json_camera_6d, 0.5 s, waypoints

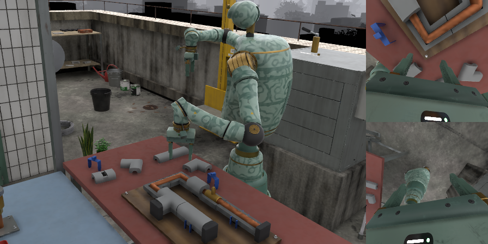R 41 -297 2065, -3 93 36, 27 -34 90, 110. L -10 143 1447, -3 94 35, -99 -7 12, 70. Base. Camera 768, 3 -93 -36
{"right": {"position": [0.041, -0.297, 2.065], "rotation": [-0.964, -0.123, 0.237, 0.266, -0.339, 0.903], "gripper": 0.110}, "left": {"position": [-0.010, 0.143, 1.447], "rotation": [-0.134, 0.345, -0.929, -0.991, -0.071, 0.116], "gripper": 0.070}, "base": [0.000, 0.000, 0.000]}

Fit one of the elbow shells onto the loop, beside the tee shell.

{"right": {"position": [0.041, -0.297, 2.065], "rotation": [-0.964, -0.123, 0.237, 0.266, -0.338, 0.903], "gripper": 0.110}, "left": {"position": [0.024, 0.137, 1.543], "rotation": [-0.623, 0.264, -0.737, -0.782, -0.243, 0.574], "gripper": 0.070}, "base": [0.000, 0.000, 0.000]}
